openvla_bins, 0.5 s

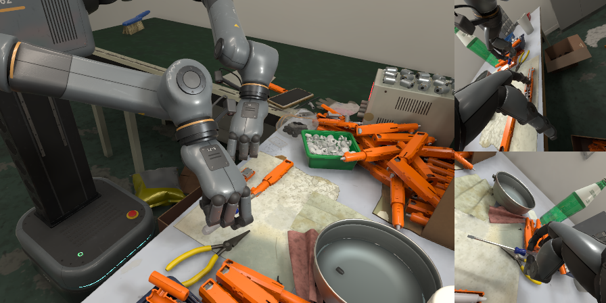R -8 114 498, -9 88 48, 58 43 -69, 1, tips 17 33 107, 25 56 109, 6 45 63, -14 43 57. L 27 19 690, -2 84 54, 19 -53 83, 73, tips 33 14 121, 30 -110 121, 6 -40 65, -13 -38 59. Camera 1192, 2 -82 -57

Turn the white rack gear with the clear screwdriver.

127 132 135 147 138 142 0 128 128 128 128 128 128 128 128 128 128 128 128 128 128 128 128 128 128 195 128 128 128 128 128 128 128 128 128 128 128 128
